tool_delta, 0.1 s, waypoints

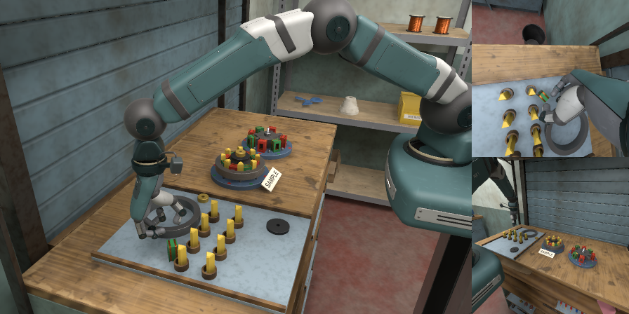R -115 483 620, 56 80 23, -74 60 -31, 8, tips 18 33 112, 17 69 108, 6 43 74. Base. Camera 571, 1 46 89, 100 -3 0

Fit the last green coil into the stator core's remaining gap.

R499500499500500500505t498495509i501500500m500500500 B500500500
